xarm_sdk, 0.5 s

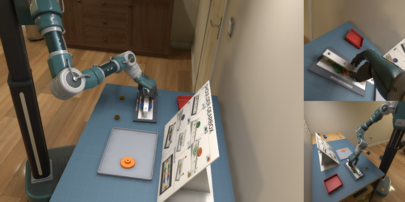R 465 -240 66, 0 0 -100, 94 -35 0, 18, tips 15 30 124, 24 62 126, 6 63 125, -10 40 65, -21 39 59. Base. Camera 85 -1275 801, 30 77 -57, 94 -32 7
arm.set_servo_cartesian([465.4, -239.7, 66.1, -179.9, -0.1, 69.3])
arm.set_gripper_position(157)
arm.move_thumb(15.2, 29.9, 124.5)
arm.move_index(24.0, 62.4, 125.6)
arm.move_middle(6.3, 62.8, 125.0)
arm.move_ring(-9.7, 39.9, 65.3)
arm.move_little(-21.2, 39.4, 59.0)
base.move(0.0, 0.0, 0.0)

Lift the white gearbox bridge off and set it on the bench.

arm.set_servo_cartesian([465.9, -239.4, 73.5, -179.9, -0.1, 69.4])
arm.set_gripper_position(17)
arm.move_thumb(17.2, 53.4, 116.5)
arm.move_index(22.1, 50.4, 121.8)
arm.move_middle(5.3, 52.0, 121.2)
arm.move_ring(-9.7, 39.8, 59.5)
arm.move_little(-20.9, 39.4, 54.8)
